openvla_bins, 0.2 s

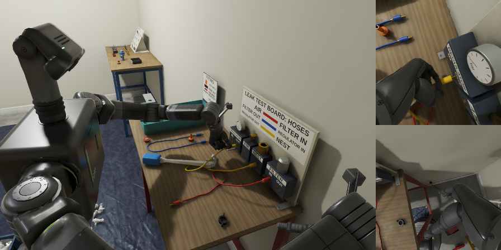R 261 265 524, -41 34 85, 79 60 14, 96, tips 15 -12 123, 21 106 124, 4 106 125, -13 107 122, -28 104 102. L 194 117 1064, 58 81 -1, 25 -19 -95, 0, tips 18 -40 106, 20 -49 107, 7 -45 63, -10 -43 56, -22 -42 51. Base. Camera 1549, 0 -86 -51

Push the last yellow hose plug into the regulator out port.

128 128 128 128 128 128 255 128 128 128 128 128 128 128 128 128 128 128 128 128 128 128 132 127 130 128 128 129 0 128 128 128 128 128 128 128 128 128 128 128 128 128 128 128 128 128 128
